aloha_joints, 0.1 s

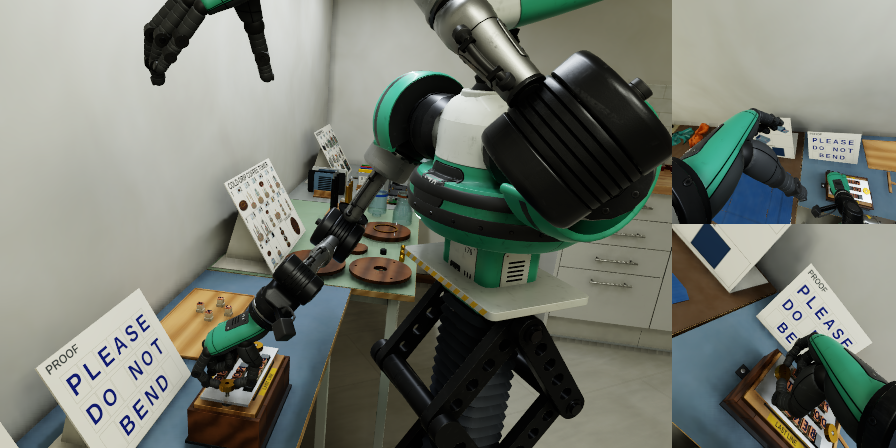R joints 26 17 -59 103 -8 -92 71, 428 -24 97, 1 -5 -100, 97 -26 2, 10, tips 17 29 107, 18 63 108, 6 45 63, -10 43 56, -22 42 51. L joints 103 43 -56 105 83 -95 68, 453 84 596, 0 -35 -94, -100 0 0, 96, tips 15 12 123, 21 -106 124, 4 -106 125, -13 -107 122, -28 -104 102. Torso joints 346. Base. Camera 524 677 611, -34 -89 -31, -94 34 6
[1.792, 0.745, -0.972, 1.833, 1.447, -1.660, 1.186, 1.00, 0.015, 0.012, 0.123, 0.021, -0.106, 0.124, 0.004, -0.106, 0.125, -0.013, -0.107, 0.122, -0.028, -0.104, 0.102, 0.459, 0.295, -1.027, 1.805, -0.140, -1.613, 1.243, 0.10, 0.017, 0.029, 0.107, 0.018, 0.063, 0.108, 0.006, 0.045, 0.063, -0.010, 0.043, 0.056, -0.022, 0.042, 0.051, 0.346, 0.000, 0.000, 0.000]

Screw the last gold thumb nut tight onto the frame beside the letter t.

[1.793, 0.744, -0.972, 1.833, 1.447, -1.660, 1.186, 1.00, 0.015, 0.012, 0.123, 0.021, -0.106, 0.124, 0.004, -0.106, 0.125, -0.013, -0.107, 0.122, -0.028, -0.104, 0.102, 0.458, 0.309, -1.017, 1.820, -0.130, -1.616, 1.233, 0.00, 0.017, 0.033, 0.105, 0.020, 0.054, 0.104, 0.006, 0.045, 0.062, -0.011, 0.043, 0.056, -0.021, 0.041, 0.052, 0.346, 0.000, 0.000, 0.000]
